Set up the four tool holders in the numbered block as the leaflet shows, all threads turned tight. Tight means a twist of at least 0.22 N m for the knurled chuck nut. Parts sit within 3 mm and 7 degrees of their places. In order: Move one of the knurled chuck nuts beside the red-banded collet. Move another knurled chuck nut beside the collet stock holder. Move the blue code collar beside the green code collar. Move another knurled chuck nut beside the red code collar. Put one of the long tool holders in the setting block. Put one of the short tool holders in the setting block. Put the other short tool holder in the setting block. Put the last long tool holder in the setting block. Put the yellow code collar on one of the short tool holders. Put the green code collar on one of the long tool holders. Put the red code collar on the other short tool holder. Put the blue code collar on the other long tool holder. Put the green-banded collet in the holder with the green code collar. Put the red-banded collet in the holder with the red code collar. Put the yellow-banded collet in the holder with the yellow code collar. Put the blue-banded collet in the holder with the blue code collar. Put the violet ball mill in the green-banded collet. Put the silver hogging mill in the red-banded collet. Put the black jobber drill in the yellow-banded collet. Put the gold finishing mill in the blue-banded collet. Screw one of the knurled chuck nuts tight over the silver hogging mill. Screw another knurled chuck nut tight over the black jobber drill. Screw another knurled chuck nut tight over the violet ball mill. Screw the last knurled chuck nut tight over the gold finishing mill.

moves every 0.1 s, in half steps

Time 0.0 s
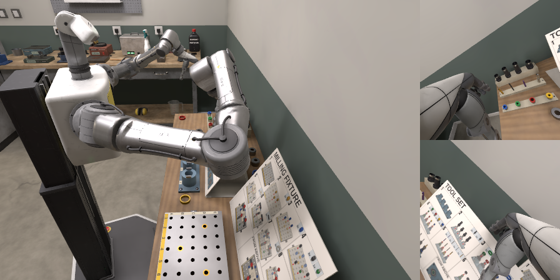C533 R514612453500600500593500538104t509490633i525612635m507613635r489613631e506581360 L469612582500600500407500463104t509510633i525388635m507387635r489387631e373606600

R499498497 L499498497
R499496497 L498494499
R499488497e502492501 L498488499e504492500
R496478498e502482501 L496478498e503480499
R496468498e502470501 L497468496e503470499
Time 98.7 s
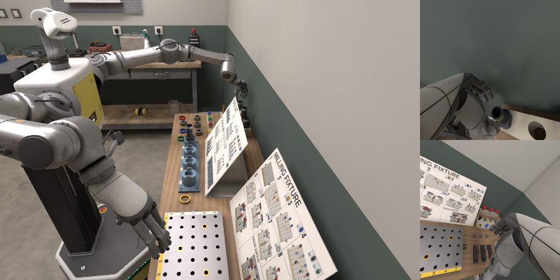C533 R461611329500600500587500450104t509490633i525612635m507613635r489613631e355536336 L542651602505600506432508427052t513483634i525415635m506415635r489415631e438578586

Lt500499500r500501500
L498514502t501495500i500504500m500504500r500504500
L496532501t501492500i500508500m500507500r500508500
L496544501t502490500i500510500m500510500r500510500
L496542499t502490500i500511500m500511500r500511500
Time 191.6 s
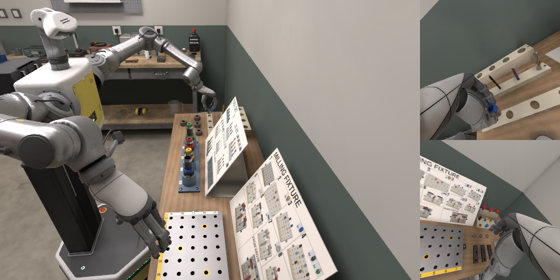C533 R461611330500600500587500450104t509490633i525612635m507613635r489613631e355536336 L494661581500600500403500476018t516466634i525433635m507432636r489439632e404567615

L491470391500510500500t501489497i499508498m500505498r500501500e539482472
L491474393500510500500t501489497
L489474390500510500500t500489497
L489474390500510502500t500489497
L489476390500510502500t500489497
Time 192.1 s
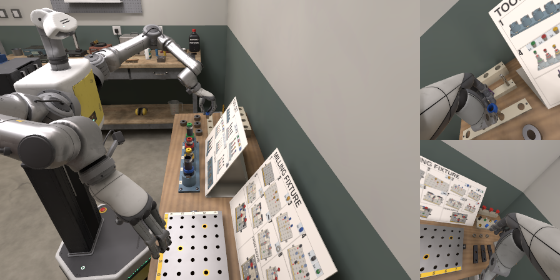C533 R461611330500600500587500450104t509490633i525612635m507613635r489613631e355536336 L491654553500600500401500485017t516466634i526434636m507432635r489440632e414563607

L489476390498512500500t500489497
L487476392498512500500t500489497e554488449
L484476394500510500500t501489497
L485476392500510500500t501489497
L484476394500510500500t501489497
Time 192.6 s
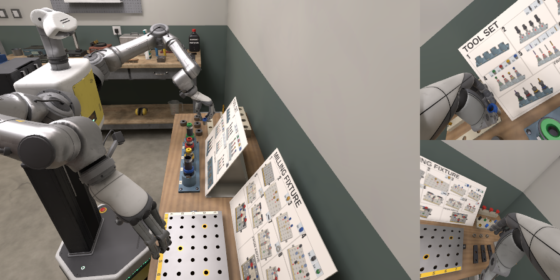C533 R461611329500600500587500450104t509490633i525612635m507613635r489613631e355536336 L488648524500600500400500495017t516466634i526434636m507432635r489440632e428560594

L484476394498510500500t501489497
L482476393498512500500t501489497
L482476393500512500500t501489497e546486425
L482476393500510500500t501489497e545486417
L482476393498510500500t501489497e541490416
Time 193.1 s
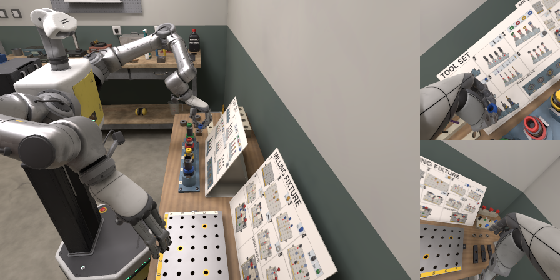C533 R461611330500600500587500450104t509490633i525612635m507613635r489613631e355536336 L484643498500600500400500504017t516466634i526434636m507432635r489440632e440557575

L480476395498510500500t501489497i498507498
L480478395498510500500t501489497
L480478395500510500500t501489497
L478478393500512500500t501489498
L478480393498512500500t500489498
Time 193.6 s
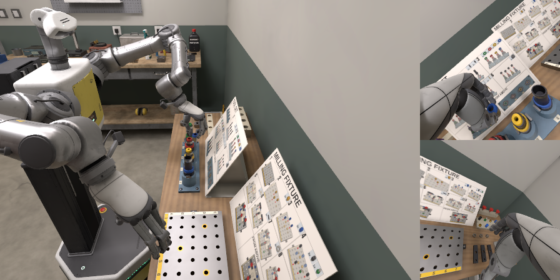C533 R461611329500600500587500450104t509490633i525612635m507613635r489613631e355536336 L479637467500600501401500514017t516467634i525434636m507432635r489440632e448555552

L478482395498510500500t501489497
L477486398498510500500t501489497
L481494413498508498500t501489497
L485506438498506498500t500489497
L490510466t500489497
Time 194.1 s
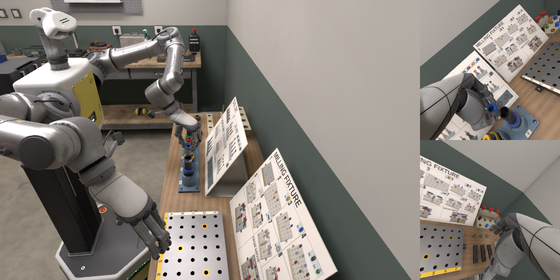C533 R461611329500600500587500450104t509490633i525612635m507613635r489613631e355536336 L474635443500600500402500521017t516467634i525434636m507432635r489440632e450556532

Lt500489497
Lt500489497
Lt500489497
Lt500489497
L498506500t500489497
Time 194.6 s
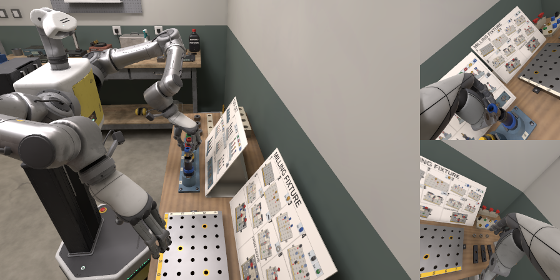C533 R461611330500600500587500450104t509490633i525612635m507613635r489613631e355536336 L474636441500600500402500522017t516467634i525434636m507432635r489440632e451557530

L498518500t500489497
L500528502502500500500t500489497
L499532504t500489497
L497526504500500500500t500489497
L496516501t500489497
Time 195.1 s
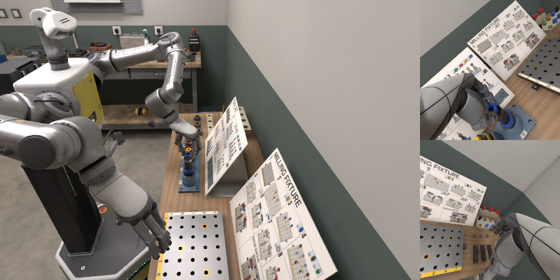C533 R461611329500600500587500450104t509490633i525612635m507613635r489613631e355536336 L474643441500600501402500522017t516467634i525434636m507432635r489440632e452561529

L496508501t500489497
Lt500489497
Lt500489497
Lt500489497
Lt500489497
Lt500494498i500504499m500502499
L498498502500498500500t500501500i500501500m500501500
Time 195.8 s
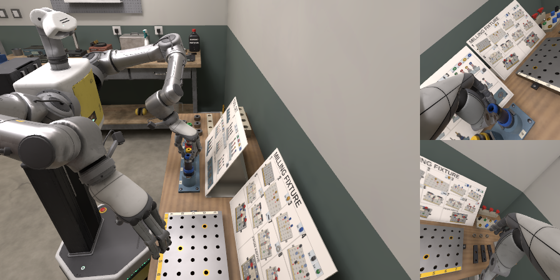C533 R461611329500600500587500450104t509490633i525612635m507613635r489613631e355536336 L474644441500600500402500522018t516467634i525434636m507432635r489440632e452561528

Li500499500m500499500r500499500
hold
Lt500500499i500498500m500498500r500498500
Lt500501500r500498500
L498496502t499504500i500495500m500495500r500494500
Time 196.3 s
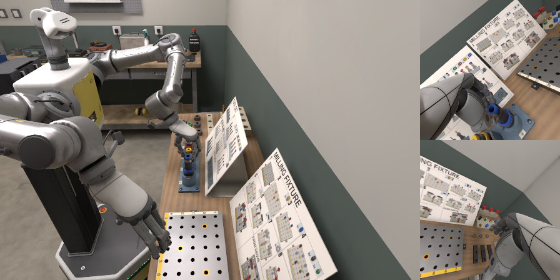C533 R461611329500600500587500450104t509490633i525612635m507613635r489613631e355536336 L474644441500600500402500521022t515469634i525432636m507430636r489438632e452561528

L498492502t499507500i500492500m500492500r500490500
L498486502t499509500i499489500m500490500r500487500
L498480502r500489500
L498472502r500491500
L498466502500502500500
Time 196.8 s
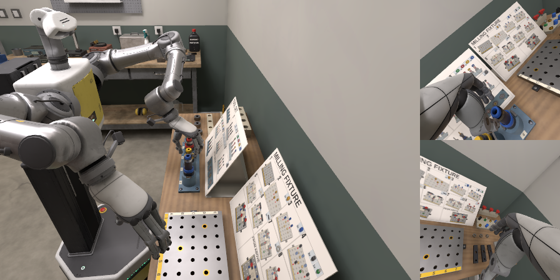C533 R461611329500600500587500450104t509490633i525612635m507613635r489613631e355536336 L474640441500600500402500521043t514479634i524420636m507419636r489421632e451559529

L497470504
L497484504
hold
hold
hold
Lt500504501i500495501m499505498r500501499
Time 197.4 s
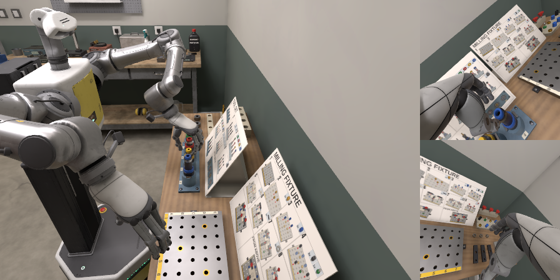C533 R461611329500600500587500450104t509490633i525612635m507613635r489613631e355536336 L474637441500600500402500522043t514479634i524419636m507419636r489420632e451557530

Lt498513502i498485502m499519486r499514493
Lt496523500i495475500m499532465r499533474
Lt496525498i494475497m500526455r500535453
Lt497519497i494484496m501512463r500519455
Lm501502480r501503472
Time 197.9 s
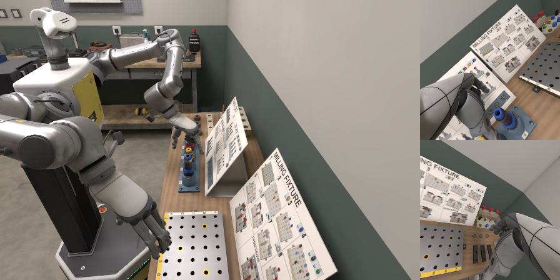C533 R461611329500600500587500450104t509490633i525612635m507613635r489613631e355536336 L474637441500600500402500522072t509509633i517389635m506453585r488457581e451557530

Lm501500492r501501489
Lr501500493
hold
hold
hold
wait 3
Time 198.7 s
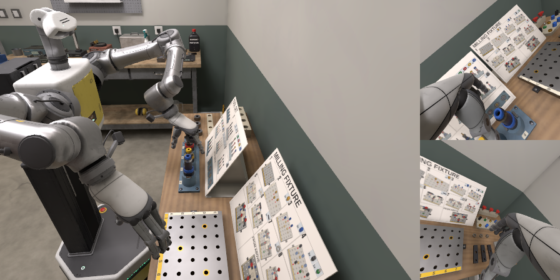C533 R461611329500600500587500450104t509490633i525612635m507613635r489613631e355536336 L474637441500600500402500522074t509511633i516388634m507453580r490456571e451557530

L499494530500498500500t501497501i500504501
L497492560500496500500t501494501i500509502
L501492587498494498500t502491501i500512501
L502494602498494498500t502490500i500512500
L505494611500492500500t502490500i500511500
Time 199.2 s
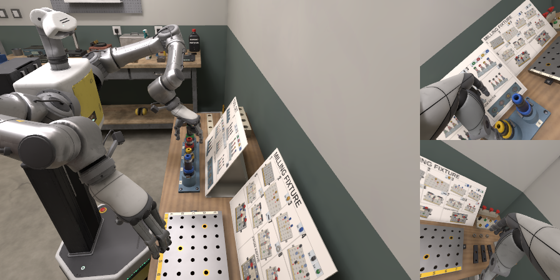C533 R461611330500600500587500450104t509490633i525612635m507613635r489613631e355536336 L475636460501600499402501518055t510499634i516403635m507453580r490456571e449555544

L509494609500492500500t502490500i500510500
L513496608500492498500t502490500i500510500
L515500608502492498500t502490500i500511500
L517502609502492500500t502490500i500511500
L520502607500492500500t502490500i500511500e459498582
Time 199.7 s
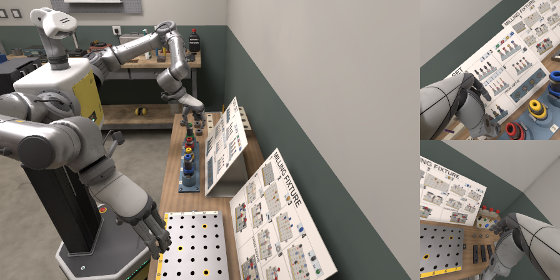C533 R461611329500600500587500450104t509490633i525612635m507613635r489613631e355536336 L479636485502600500401502511034t513485634i516418636m507453580r490456571e442554570

L524504608500490498500t502492500i500505500
L526504606500492498500t501493500i500504500
L528506605500492498500t499502500i500503500
L531508603500492498500t500497499i501508498m500500498r500500498
L535510602500492500500t500499500i499500500m499500500r499500500
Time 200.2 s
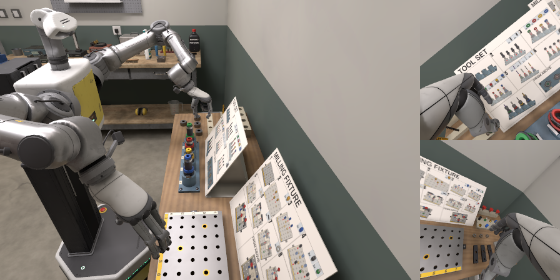C533 R461611329500600500587500450104t509490633i525612635m507613635r489613631e355536336 L488638515504600500400504503020t514477634i517429635m507453579r490456570e430555590

L539512602500492498500t500496500i499498500m500500501r500500501
L541516601500492498500i499500500m500500501r500500501
L543518599500490498500t500494499i501507499m500500498r500500498e472514534
L548520594500490498500t500499500i500499500m499500500r500501500e479514525
L551522592500492498500m500500501r500500501e486520520
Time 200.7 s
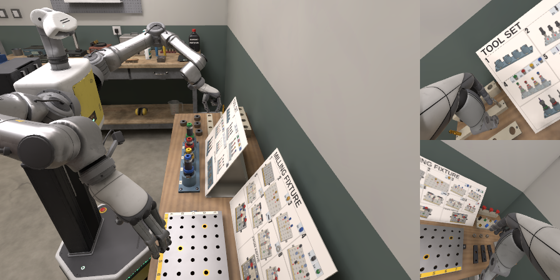C533 R461611329500600500587500450104t509490633i525612635m507613635r489613631e355536336 L500643540504600500400504495016t515473634i517428635m506453579r489457570e421559601

L553528589500492498500e493526515
L558532585501492496500
L559540578501492496500
L559542569501492496500
L546544549500494498500
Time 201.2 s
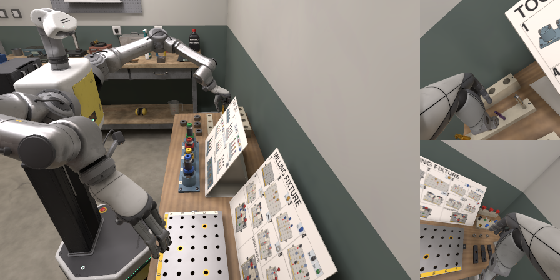C533 R461611330500600500587500450104t509490633i525612635m507613635r489613631e355536336 L516653561505600501401505488019t515474634i516425635m507453580r489456572e421567603

L530540528500496498500
L512524510
L502506502
hold
hold
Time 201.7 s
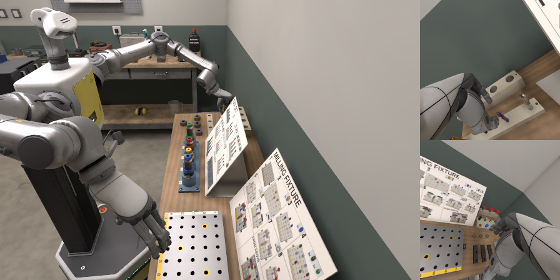C533 R461611329500600500587500450104t509490633i525612635m507613635r489613631e355536336 L519657563506600501401506487019t515474634i516425635m507453580r489456572e423571602

hold
hold
hold
L498498500
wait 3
L498518502t501497500i500502500
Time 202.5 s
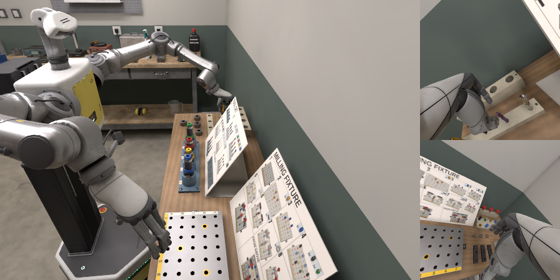C533 R461611329500600500587500450104t509490633i525612635m507613635r489613631e355536336 L519657563506600501401506487018t515474634i516425635m507453580r489456572e424571602

L498538502t501496500i500503500
L498546502t501496500i500503500
L500536502t501496500i500504500
L498524502
L498512502t501497500i500504500
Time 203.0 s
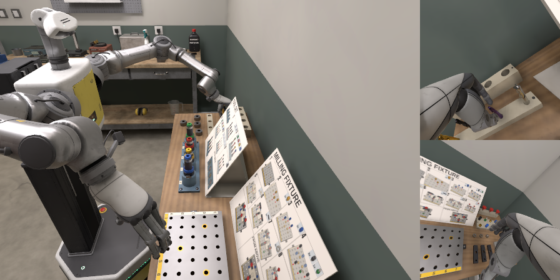C533 R461611330500600500587500450104t509490633i525612635m507613635r489613631e355536336 L519666563506600501401506487011t515468634i517430635m507453580r489456572e426577601

Lt500497500i500504500
Li500504500
Lt500497500i500504500
Lt500497500i500504500
Lt500497500i500504500
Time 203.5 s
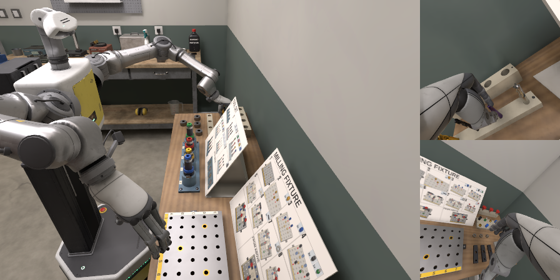C533 R461611329500600500587500450104t509490633i525612635m507613635r489613631e355536336 L519667563506600501401506487003t516464634i517436635m507453580r489456572e426577601

Lt500497500i500504500
Lt501497500i501504500
Lt501497500i501505500
Lt500498499i501503499
Lt500492498i501508497m500500497r500500497
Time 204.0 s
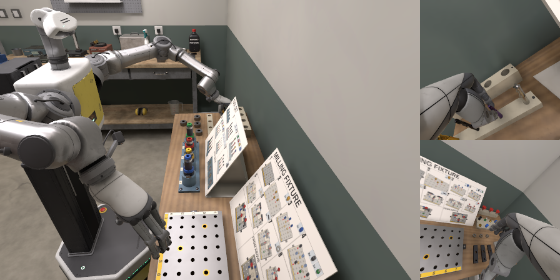C533 R461611329500600500587500450104t509490633i525612635m507613635r489613631e355536336 L519667563506600501401506487000t516462634i518439636m507453580r489456572e426577601

Lt501487495i502512494
Lt501486495i502512495m500500496r500500497
Lt501486495i502513495m500500497r500500497
L498494500t501487496m500500497r500500497
L498474500t501487496m500500497r500500497
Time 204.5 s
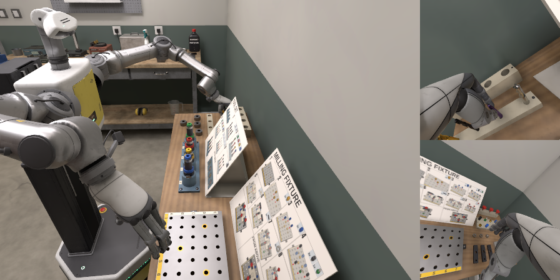C533 R461611330500600500587500450104t509490633i525612635m507613635r489613631e355536336 L519667563506600501401506487000t517461634i517440635m507453575r489456567e426577601

L498448502t501487496m500500497r500499497
L494430497t501486496m500500497r500499497
L490426490t501486496m500500497r500499497
L474430473t501486496m500500497r500499497e487458502
L457436454t501486495m500500497e488452498
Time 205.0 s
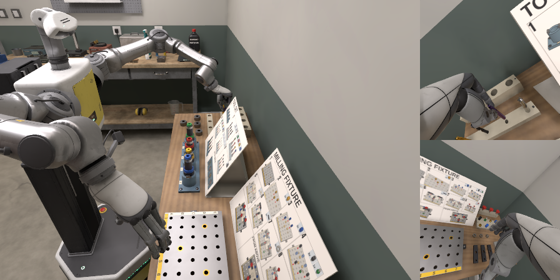C533 R461611330500600500587500450104t509490633i525612635m507613635r489613631e355536336 L516649559507600501401507487000t517461634i517440635m507452570r489455561e422568602

L446442440t501487495m500499497r500499498
L439446430t501487495r500499499
L436452428t501487495
L434456427t501487496
L434458425t501487496
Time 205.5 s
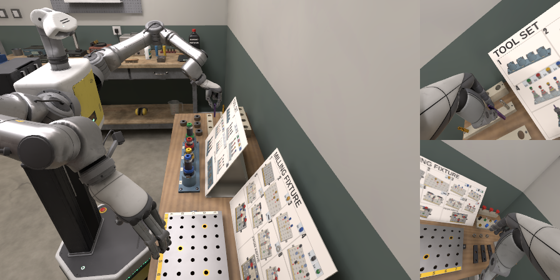C533 R461611329500600500587500450104t509490633i525612635m507613635r489613631e355536336 L500637541507600501401507487000t517461634i517440635m507451568r489454560e419557601

L434458423t501487496
L432460423t501486496
L432464425t501486496
L432464425t501486495e521466463
L432468423t501486495e524464457
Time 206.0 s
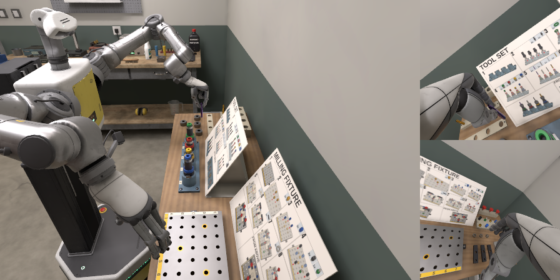C533 R461611329500600500587500450104t509490633i525612635m507613635r489613631e355536336 L483627521507600501401507487000t517461634i517440635m507451568r489454560e422549595

L432474425t501486495
L437482432t501487495
L452496449t501487495
L469508468t501486496
L484510485t501486496
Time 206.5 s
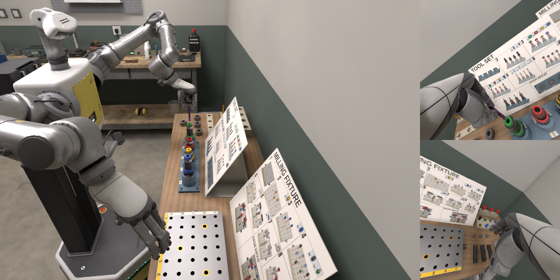C533 R461611329500600500587500450104t509490633i525612635m507613635r489613631e355536336 L471625507506600501401506487000t517461634i517440635m507451568r489454560e428544584

Lt501486496i502512496
Lt501486495
hold
Lt501487495i502513495
L496504501t501487496
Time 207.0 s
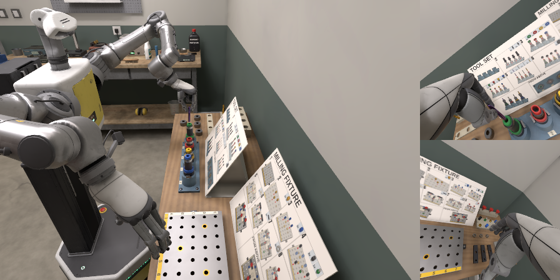C533 R461611329500600500587500450104t509490633i525612635m507613635r489613631e355536336 L471626507506600501401506487000t517461634i517440635m507451568r489454560e429545584

L494512501t501487496
L495518503t501487496
L497516504t501486495
L496510501t501486495
L496504501t501486495
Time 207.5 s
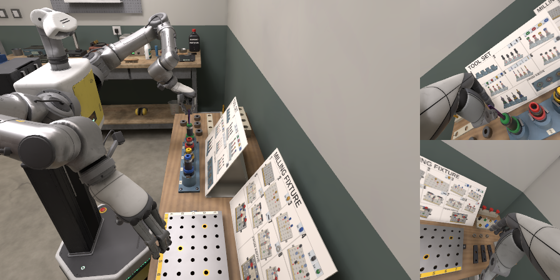C533 R461611329500600500587500450104t509490633i525612635m507613635r489613631e355536336 L470629507506600501401506487000t517461634i517440635m507451568r489454560e430547583

Lt501487495
Lt501487495
Lt501487495
Lt501487495
Lt501486496
L497498504t501486496
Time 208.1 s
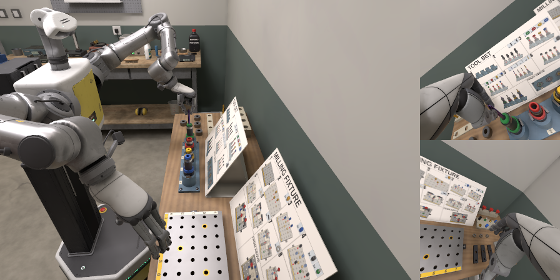C533 R461611329500600500587500450104t509490633i525612635m507613635r489613631e355536336 L470629507506600501401506487000t517461634i517440635m507451568r489454560e431547583

Lt501486496
Lt501486495
Lt501486495
Lt501486495
L498504502t501487495
L500514502t501487495
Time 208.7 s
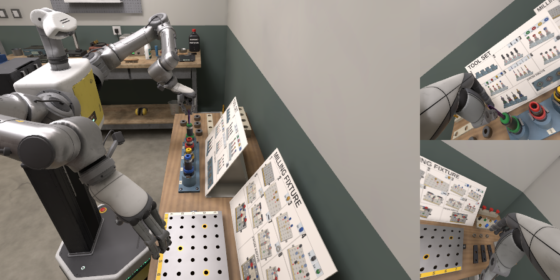C533 R461611329500600500587500450104t509490633i525612635m507613635r489613631e355536336 L470630507506600501401506487000t517461634i517440635m507451568r489454560e431547583

L500524502t501486495
L500528502t501486495
L498526502498500498500t501486496
L496520501t501486496
L498510502t501486495
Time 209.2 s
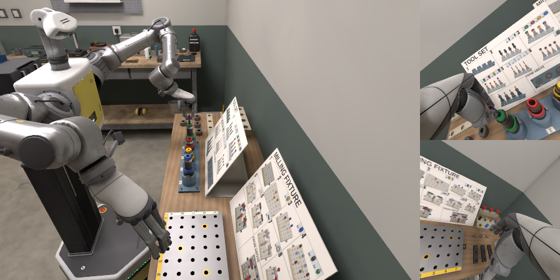C533 R461611329500600500587500450104t509490633i525612635m507613635r489613631e355536336 L470637507507600500401507487000t517461634i517440635m507451568r489454560e433551583

L498502502t501486495
Lt501486495
Lt501487495
Lt501487495
Lt501492498i501507498
L498498502500498500500t500499500i500501500
Lt500501500i500499500
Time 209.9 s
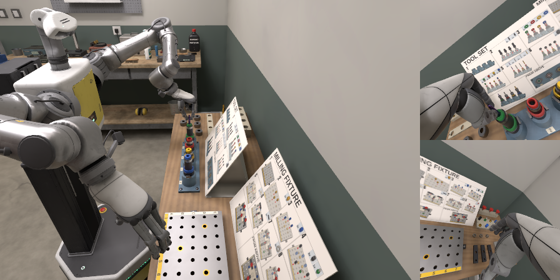C533 R461611329500600500587500450104t509490633i525612635m507613635r489613631e355536336 L470637507507600501401507487000t517462634i517439636m507451568r489454560e433552583

L498498502500498500500
Li500499500
Lt500501500i500499500
Lt499504500i499495500
L498494502t499509500i499491500m500502504r500502505
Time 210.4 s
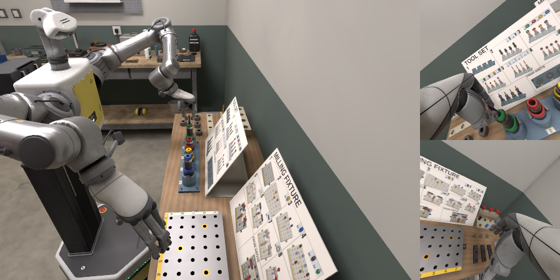C533 R461611329500600500587500450104t509490633i525612635m507613635r489613631e355536336 L470637507507600501401507486004t516464634i517437635m507451568r489454560e433552582

L498482502t498510500i499488500m500503505
L498466502t498509500i499489500m500500506r500501506
L499458506t499505500m500500504r500501506
L501460514i500497500r500501506e477474514
L510472534m500500502
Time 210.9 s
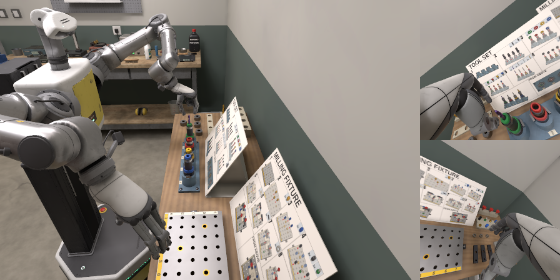C533 R461611329500600500587500450104t509490633i525612635m507613635r489613631e355536336 L471629508507600501401507486021t514475634i516423636m507453575r489456570e430547584

L524486561m500500502
L539502580m500500502
L552516586m499500502
L563524582500502500500m499500502
L568530573m500500502
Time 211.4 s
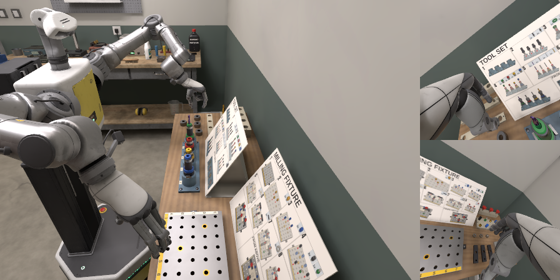C533 R461611330500600500587500450104t509490633i525612635m507613635r489613631e355536336 L482631527506600501401506487021t514476634i516423636m507454578r489457571e420551598

L574534564m500500502
L579538557500500500500m500499502e509528506
L583542549e521530494
L584544541e528536489
L584550533e538544480
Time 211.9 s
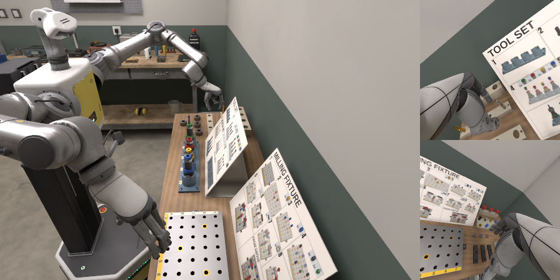C533 R461611329500600500587500450104t509490633i525612635m507613635r489613631e355536336 L504641541505600501401505487022t514476634i516423636m507453580r489457571e423559599

L583554523e543548473
L571556515498502498500e542546471
L548550506e533540475
L524536500
L508518499500500498500
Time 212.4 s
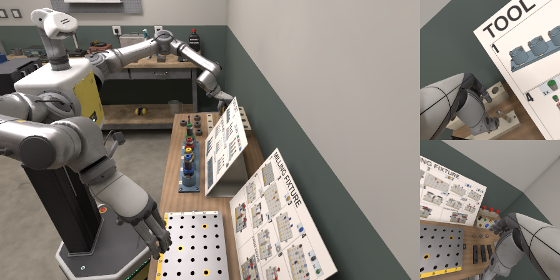C533 R462611329500600500587500450104t509490633i525612635m507613635r489613631e355536336 L520654544505600500401505488022t514476634i516423636m507453580r489457571e431569593

hold
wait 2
L498498500
hold
L498498500
L498498500
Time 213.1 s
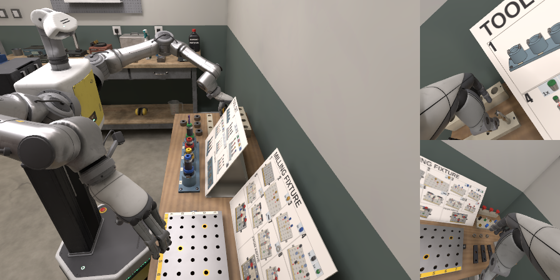C533 R461611329500600500587500450104t509490633i525612635m507613635r489613631e355536336 L520655544505600501401505488022t514476634i516423636m507453580r489457571e431569593

hold
hold
L498518502t500499500i500502500
L498536502t501495500i500505500
L498544502i500506500
L498536502t501496500i500506500
